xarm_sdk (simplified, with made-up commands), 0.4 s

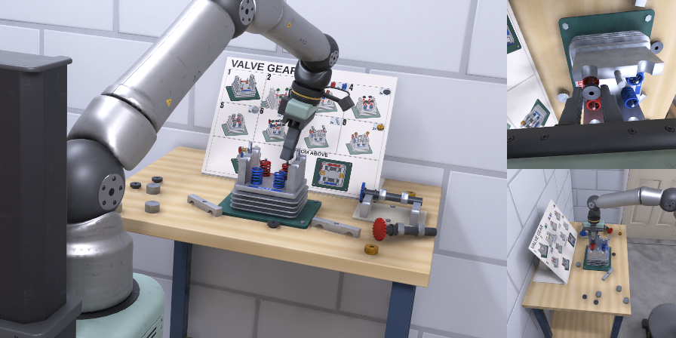R 675 -141 121, 0 21 -98, -100 0 0, 24. Camera -808 -461 545, 92 24 -29, 28 -96 8
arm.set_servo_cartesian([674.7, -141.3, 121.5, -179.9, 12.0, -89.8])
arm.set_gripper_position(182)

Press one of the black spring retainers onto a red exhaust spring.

arm.set_servo_cartesian([674.4, -142.2, 110.5, -179.9, 12.0, -89.8])
arm.set_gripper_position(0)
